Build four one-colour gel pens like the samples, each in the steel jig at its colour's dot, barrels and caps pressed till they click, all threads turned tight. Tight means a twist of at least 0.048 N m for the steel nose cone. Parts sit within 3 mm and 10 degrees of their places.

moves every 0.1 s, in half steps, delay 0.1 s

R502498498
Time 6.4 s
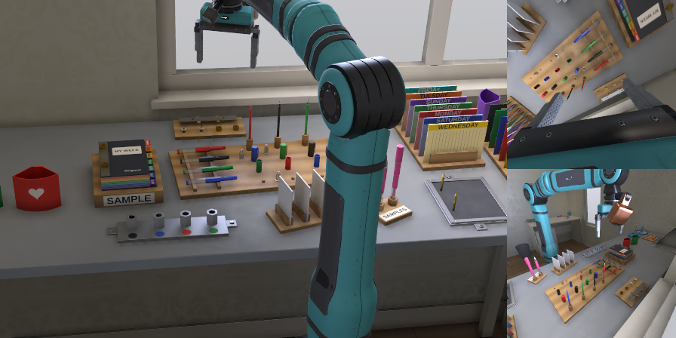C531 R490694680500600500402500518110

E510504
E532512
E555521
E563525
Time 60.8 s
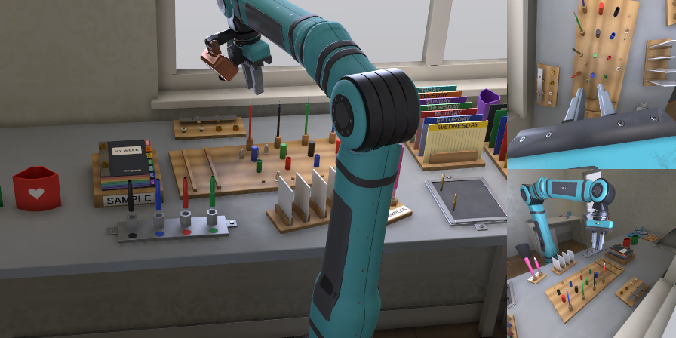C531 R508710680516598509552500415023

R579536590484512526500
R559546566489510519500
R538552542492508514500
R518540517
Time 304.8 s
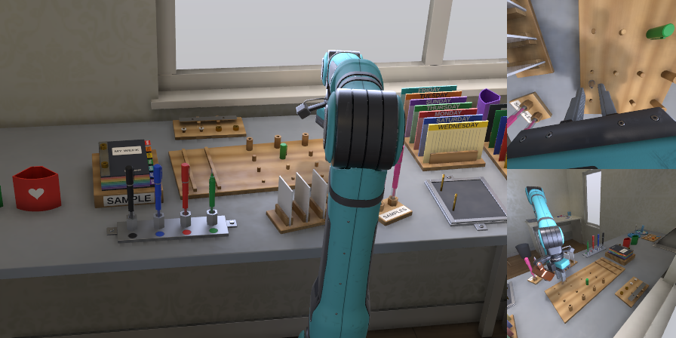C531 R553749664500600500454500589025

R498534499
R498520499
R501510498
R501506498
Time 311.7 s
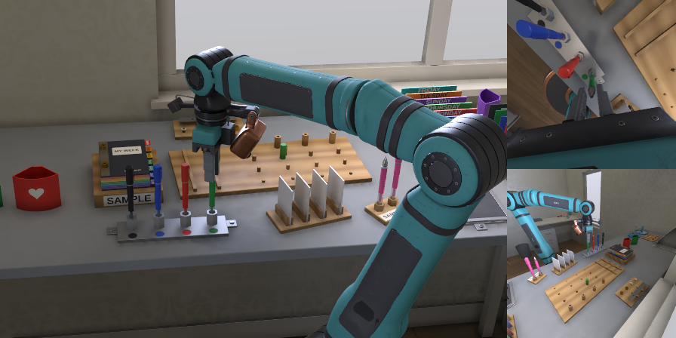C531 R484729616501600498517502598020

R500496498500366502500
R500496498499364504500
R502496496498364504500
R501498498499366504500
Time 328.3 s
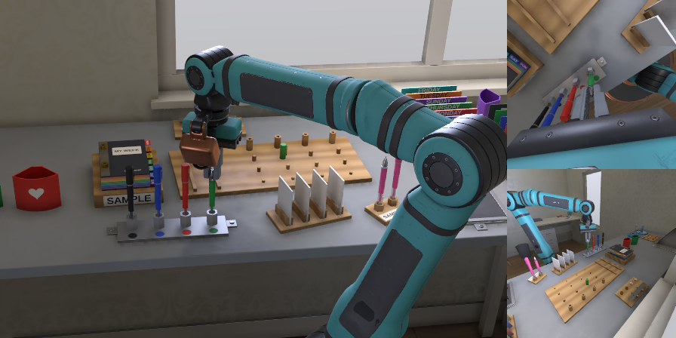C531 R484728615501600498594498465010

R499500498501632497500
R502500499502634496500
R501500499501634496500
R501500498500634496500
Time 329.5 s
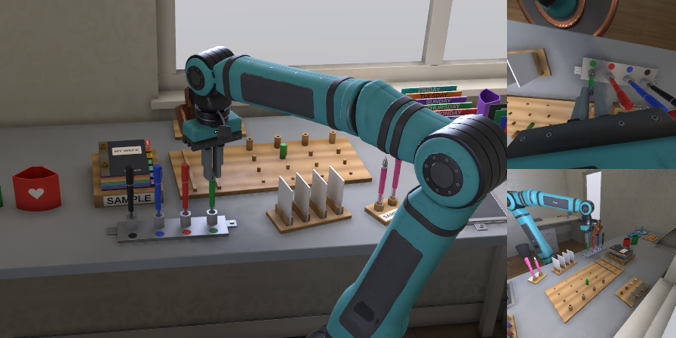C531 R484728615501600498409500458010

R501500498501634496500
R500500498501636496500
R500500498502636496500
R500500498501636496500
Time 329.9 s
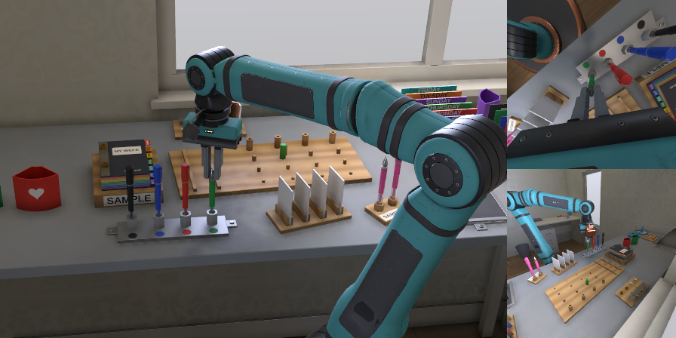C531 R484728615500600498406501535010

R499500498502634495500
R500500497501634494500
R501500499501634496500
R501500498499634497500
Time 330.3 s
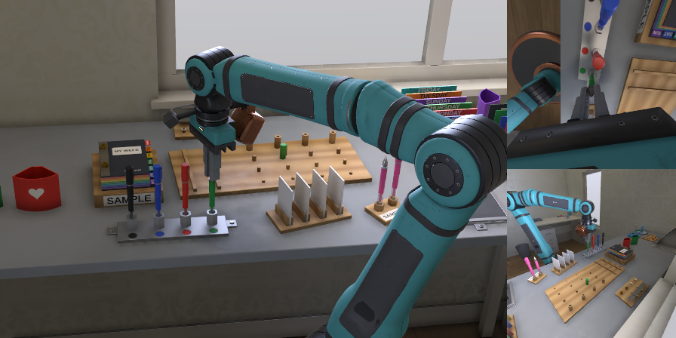C531 R484729615501600498458502591010

R501500498499634497500
R500498498501636496500
R500498498500612496510
R499498498499570498500
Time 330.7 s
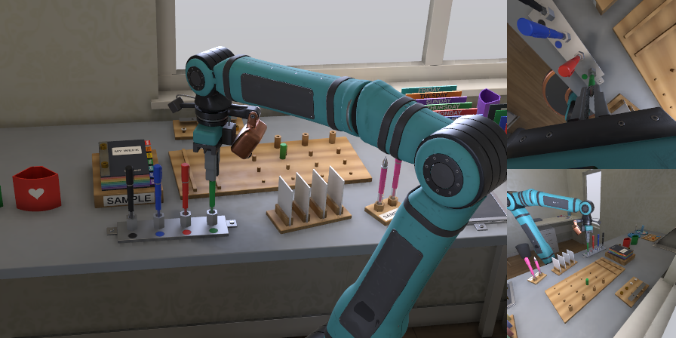C531 R485729615501600498535501594010

hold
hold
R499500498500478500500
R499500498500434500500
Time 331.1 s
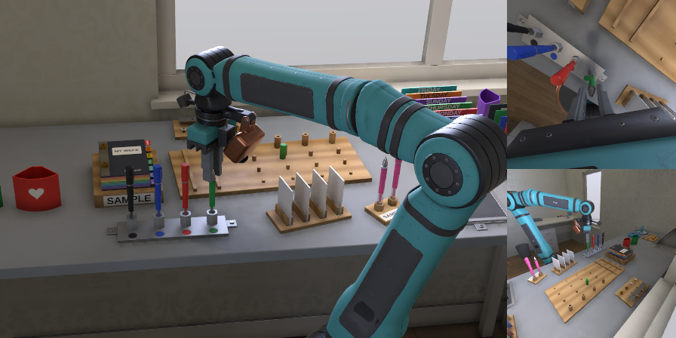C531 R484729615501600498554501584020

R501498497498396501500
R501498497499374503500
R499498498499366502500
R500498498498364504500
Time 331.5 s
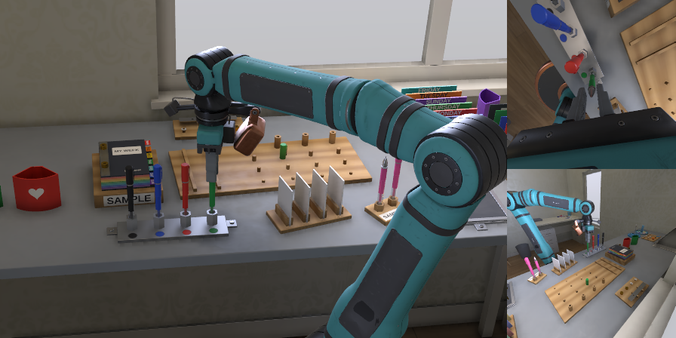C531 R485729615501600498498502600020

R500498498500364504500
R501498498499366504500
R501498498501366503500
R498500499500366503500
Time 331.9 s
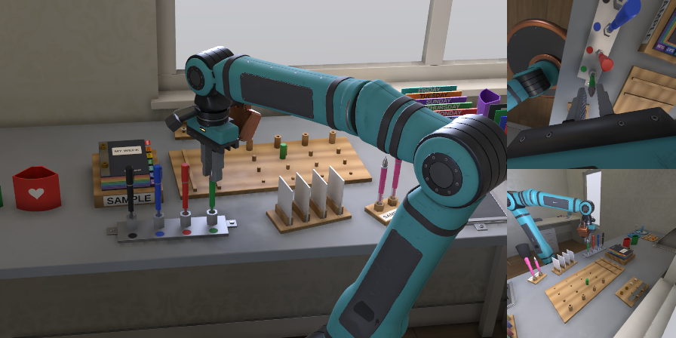C531 R485729615501600497428502569020

R499498498500366503500
R499498498499364503500
R499498498499364502500
R500498498498364504500
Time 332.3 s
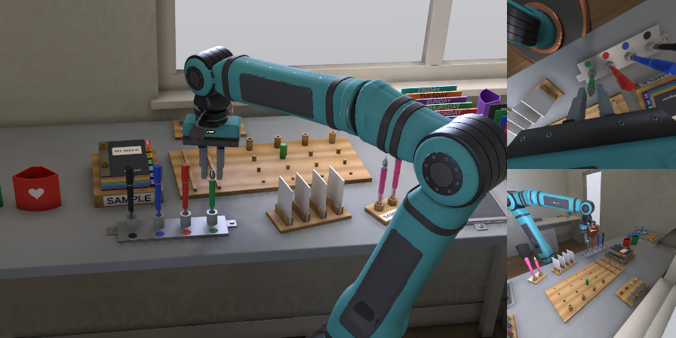C531 R484729615501600498400501497020

R500500498497366504500
R501498498499366504500
R501498498498366503500
R501498498499366504500
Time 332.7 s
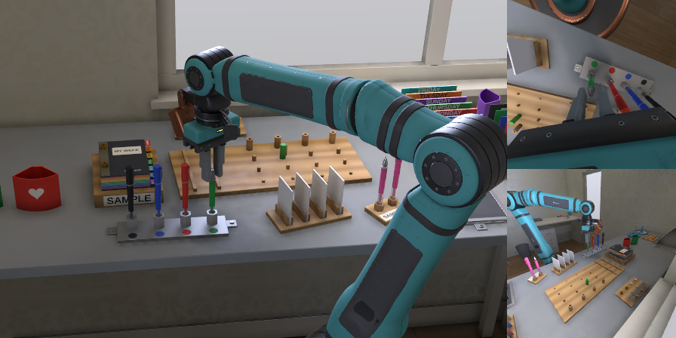C531 R484729615501600498432499427020

R500498500498366504500
R499500498499364503500
R499498498499364502500
R500498498498364502500
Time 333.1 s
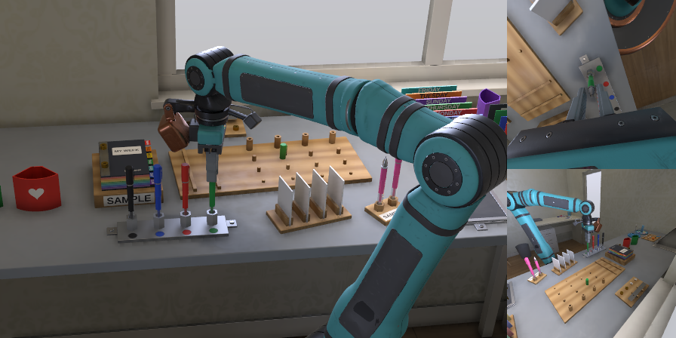C531 R484729615501600498504498400020

R500498498499366504500
R501500498499366504500
R499500497498366503500
R499498499499364501500
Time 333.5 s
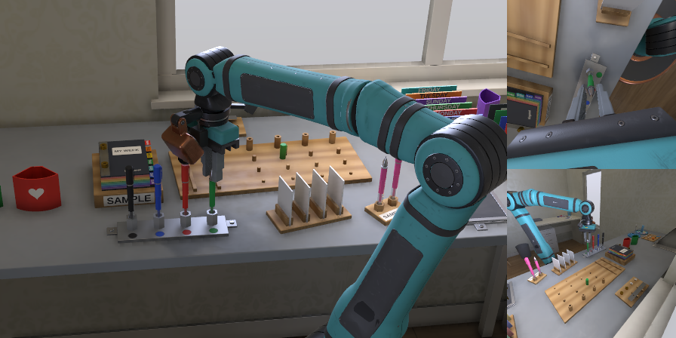C531 R485729615501600498574498433020

R499498498498388501500
R500498500499430503500
hold
R500498498500492500500
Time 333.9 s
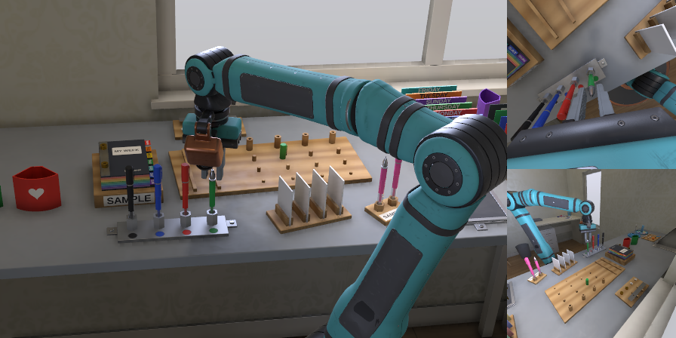C531 R485729615501600498599499485020

R500498498
hold
R500498498500500500480
hold
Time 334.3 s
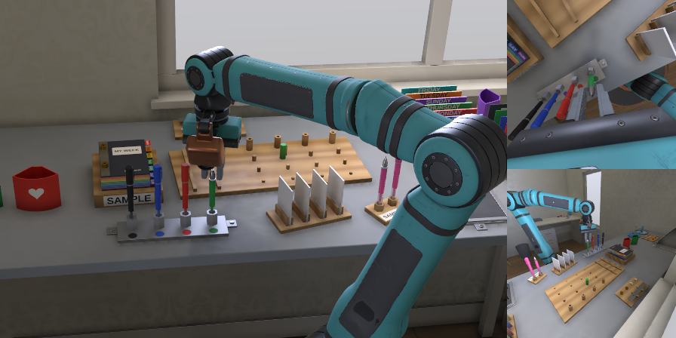C531 R485729615501600498599499486020

hold
hold
R500498498500508500500
R500500498502544498500
R500500498502586498500
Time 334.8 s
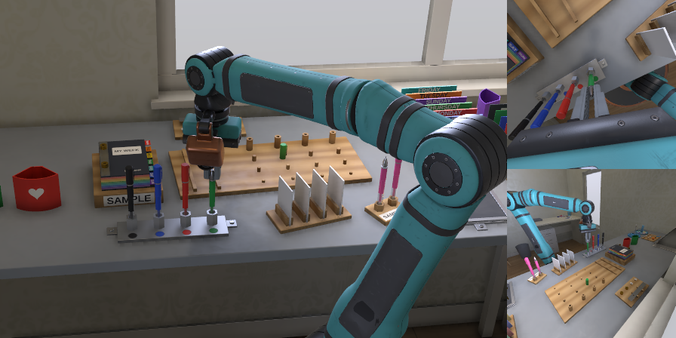C531 R484729615501600498599499486010

R500500498502618498500
R499500498501630497500
R502500499501634497500
R501500499502634496500
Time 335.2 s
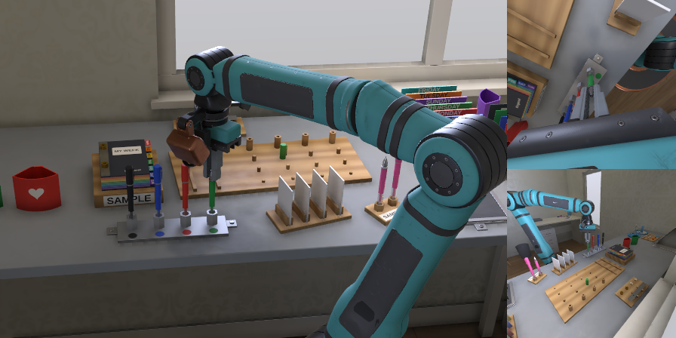C531 R484729615501600498575498434010

R501500498501634496500
R501500498502634496500
R501500498501634496500
R500500498500634496500
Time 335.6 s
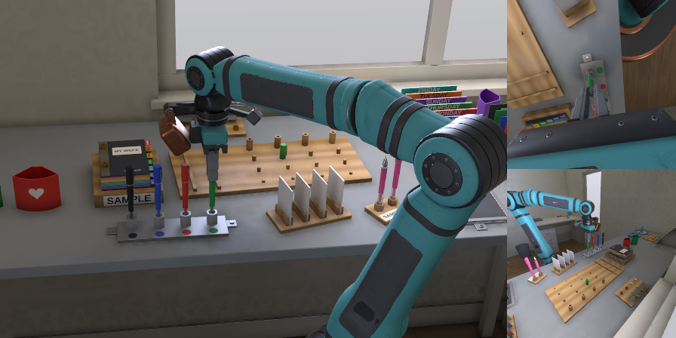C531 R484729615501600498506498400010

R500500498501636496500
R499500498501636496500
R501500497502636496500
R500498497502634496500
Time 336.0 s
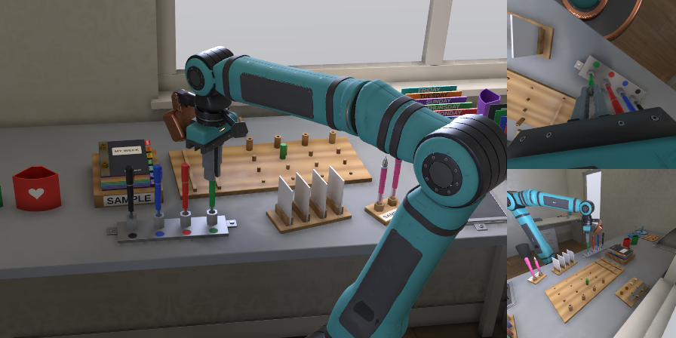C531 R484729615501600498433499426010

R500500497501634496500
R501500498502634496500
R500500498501634496500
R500500498502634496500
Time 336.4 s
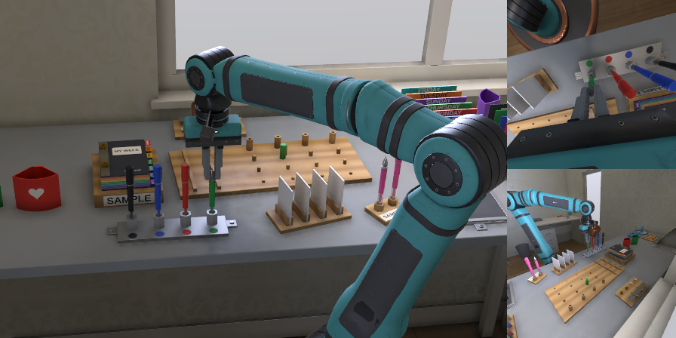C531 R484729615501600498400500495010

R500498498501636496500
R499498498501636496500
R501498497500636496500
R501498499500634494500
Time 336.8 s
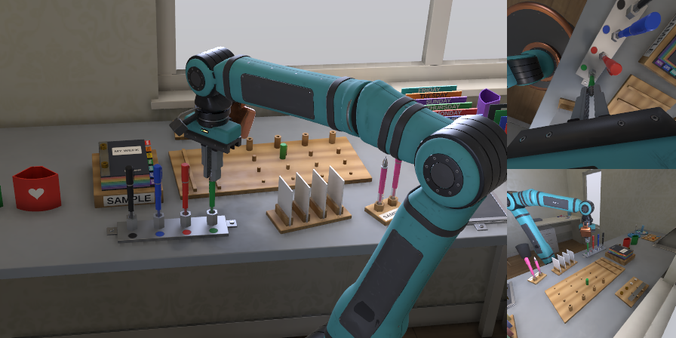C531 R484729615500600498426501568010

R501500498501634496500
R501500498500634496500
R500498498501634496500
R500498498500628496510
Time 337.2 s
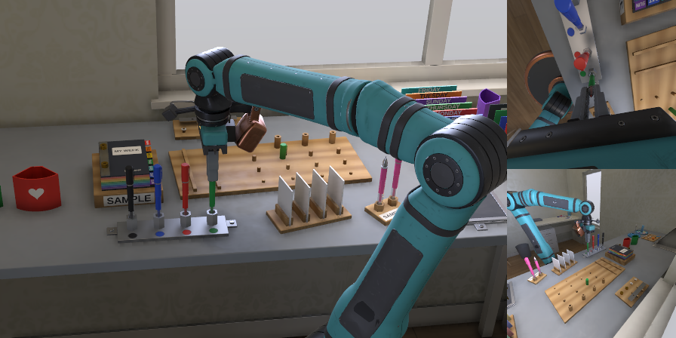C531 R485729615501600498496502600010

R500498498500592498500
R499500498499542498500
R499500498498474501500
R499498498498418501500
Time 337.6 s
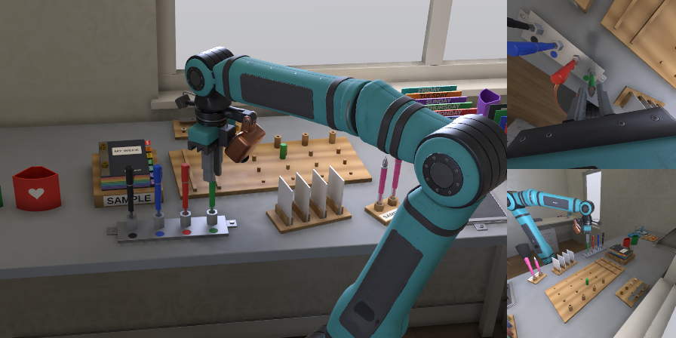C531 R485729615501600498551501586020

R499498498499382503500
R499498498499368503500
R500498498499366504500
R500498498500366504500
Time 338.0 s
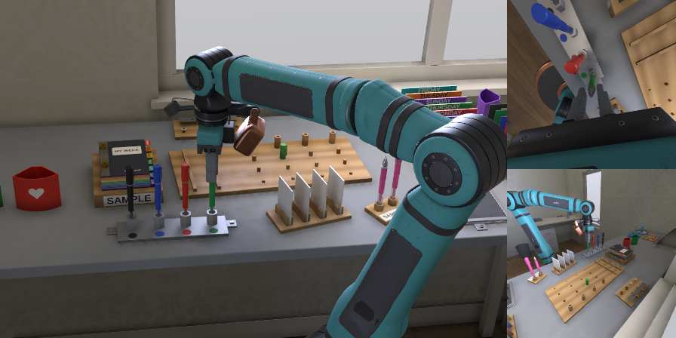C531 R484729615501600498497502600020

R500498498499366504500
R501498498501366503500
R501498498500366503500
R500498497500366503500
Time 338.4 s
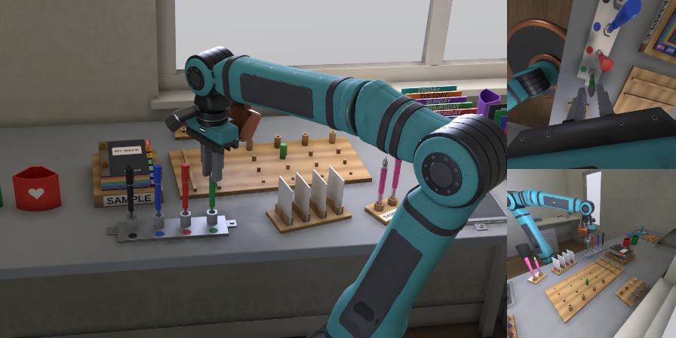C531 R484729615501600498427502569020

R501500497499366503500
R499500498499364503500
R500498498498364502500
R500498498498366504500
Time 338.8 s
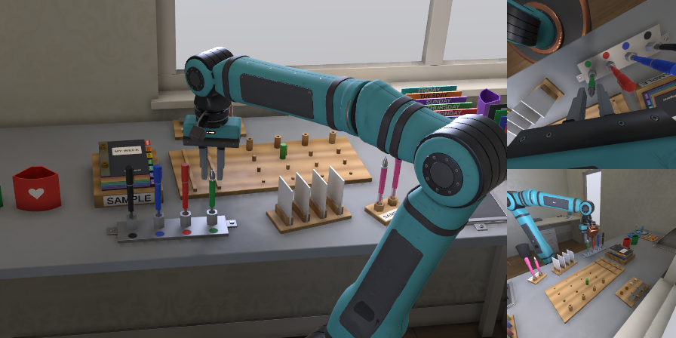C531 R485729615501600498400501497020

R500498498497366503500
R500498500498366504500
R498498499499366504500
R499498499498366504500
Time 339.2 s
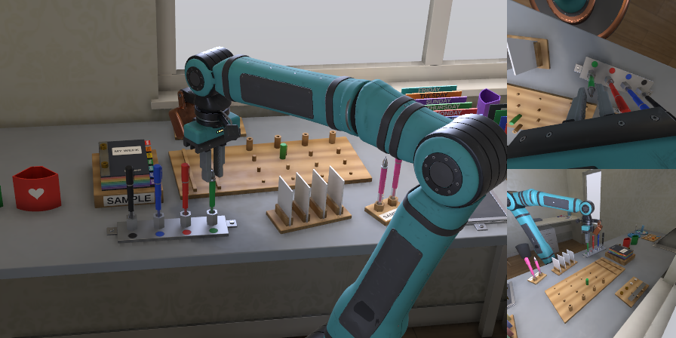C531 R485729615501600498432499427020

R501498497499366503500
R499500498499364503500
R500500498498364502500
R500500498498366504500
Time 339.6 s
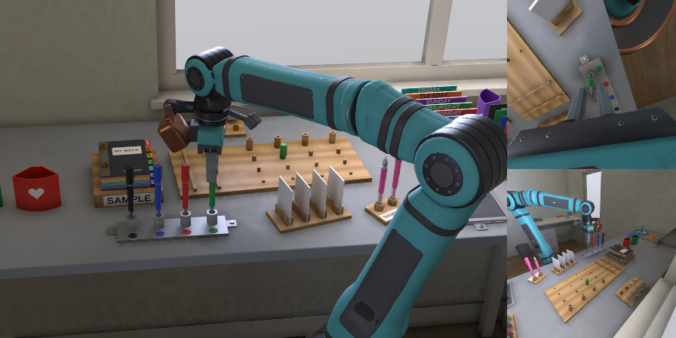C531 R485729615501600498504498400020

R500498500499366504500
R500498500498366504500
R500498500499366502500
R499498499499372501500
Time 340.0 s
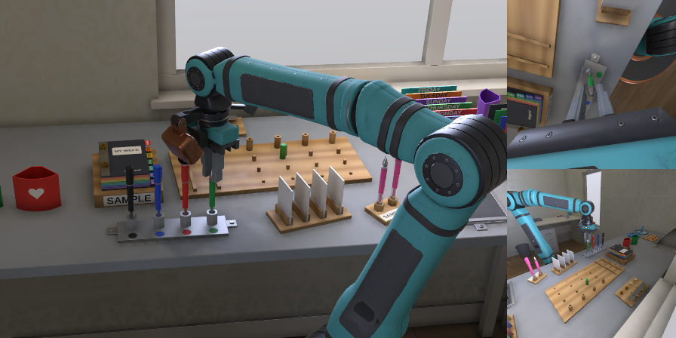C531 R485729615501600498574498432020

R499498498498408501500
hold
hold
hold
